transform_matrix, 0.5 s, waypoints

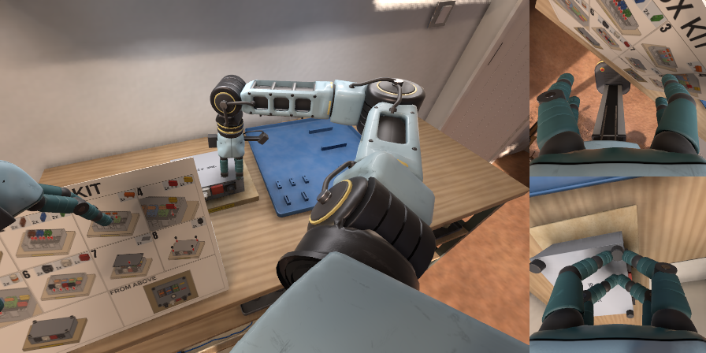R 410 -418 96, 6 6 -100, -64 77 0, 10, tips 18 -14 129, 19 13 130, -19 5 127, -19 -5 127. L 409 -52 265, 0 0 -100, 0 -100 0, 112, tips 19 66 131, 19 -66 131, -19 -66 131, -19 66 131. Base. Head -59 45. Camera 96 -71 544, 36 -60 -71, -86 -51 0
right matrix: -0.765 -0.640 0.065 0.410 -0.638 0.768 0.055 -0.418 -0.085 0.001 -0.996 0.096; gripper: 0.010; thumb: 0.018 -0.014 0.129; index: 0.019 0.013 0.130; middle: -0.019 0.005 0.127; ring: -0.019 -0.005 0.127
left matrix: 1.000 0.000 -0.002 0.409 0.000 -1.000 0.002 -0.052 -0.002 -0.002 -1.000 0.265; gripper: 0.112; thumb: 0.019 0.066 0.131; index: 0.019 -0.066 0.131; middle: -0.019 -0.066 0.131; ring: -0.019 0.066 0.131
base: 0.000 0.000 0.000
head: -1.031 0.786

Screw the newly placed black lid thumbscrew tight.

right matrix: -0.967 -0.244 0.076 0.412 -0.243 0.970 0.022 -0.426 -0.079 0.002 -0.997 0.096; gripper: 0.000; thumb: 0.019 0.016 0.112; index: 0.019 -0.029 0.097; middle: -0.019 -0.028 0.099; ring: -0.019 0.028 0.099
left matrix: 1.000 0.000 -0.002 0.409 0.000 -1.000 0.001 -0.053 -0.002 -0.001 -1.000 0.266
